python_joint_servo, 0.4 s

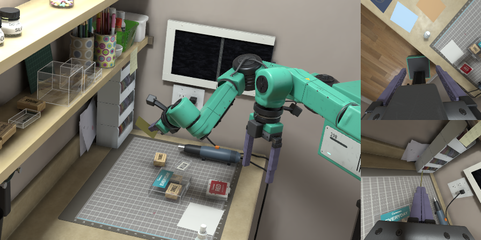R joints 86 79 -106 108 40 -106 -92, 406 -541 194, -9 -81 -58, -80 -29 52, 0. L joints 111 10 -86 100 111 -94 91, 384 -72 288, 0 0 -100, 0 -100 0, 80. Torso joints 776. Camera 1287 887 981, -52 -75 -41, -85 52 10
right.servo_j([1.509, 1.374, -1.857, 1.886, 0.699, -1.849, -1.608])
right.gripper.move(0.000)
left.servo_j([1.930, 0.176, -1.499, 1.742, 1.943, -1.639, 1.593])
left.gripper.move(0.080)
torso.move(0.776)

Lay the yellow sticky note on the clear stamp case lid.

right.servo_j([1.496, 1.455, -1.802, 2.059, 0.923, -1.829, -1.673])
